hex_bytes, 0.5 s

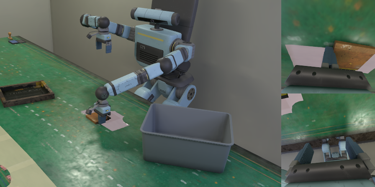R -215 576 2003, 0 100 0, -67 0 74, 94. L -179 880 1587, -1 100 0, -64 0 77, 0. Camera 896, 2 40 92, 100 -5 0

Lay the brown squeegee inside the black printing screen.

80080180080080080000076ABFF8018067FD910FFF
